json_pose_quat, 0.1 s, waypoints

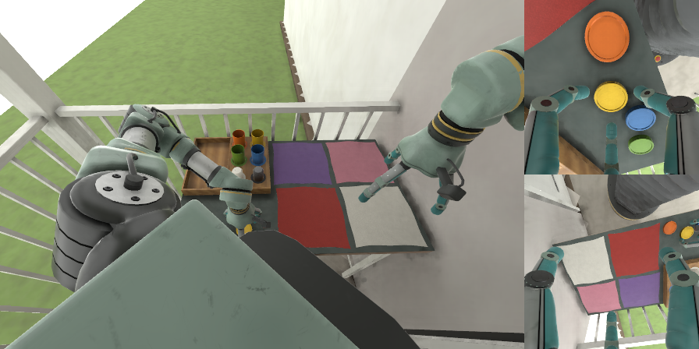R 452 -13 341, 0 0 -100, 0 100 0, 142, tips 0 -82 147, 71 41 147, -71 41 147. L 242 280 37, 0 0 -100, -74 -68 0, 73, tips 0 45 146, 38 -22 146, -39 -22 147. Base. Head 41 53. Camera 79 50 703, 45 40 -80, 66 -75 0
{"right": {"position": [0.452, -0.013, 0.341], "rotation": [0.002, -0.001, -1.000, 0.000], "gripper": 0.142, "thumb": [0.000, -0.082, 0.147], "index": [0.071, 0.041, 0.147], "middle": [-0.071, 0.041, 0.147]}, "left": {"position": [0.242, 0.280, 0.037], "rotation": [0.000, -0.915, 0.403, 0.000], "gripper": 0.073, "thumb": [0.000, 0.045, 0.146], "index": [0.038, -0.022, 0.146], "middle": [-0.039, -0.022, 0.147]}, "base": [0.000, 0.000, 0.000], "head": [0.719, 0.921]}

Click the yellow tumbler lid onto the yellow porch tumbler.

{"right": {"position": [0.453, -0.012, 0.341], "rotation": [0.001, -0.002, -1.000, 0.000]}, "left": {"position": [0.241, 0.280, 0.035], "thumb": [0.000, 0.045, 0.147], "index": [0.039, -0.022, 0.146], "middle": [-0.039, -0.023, 0.147]}, "base": [0.000, 0.000, -0.001], "head": [0.717, 0.920]}
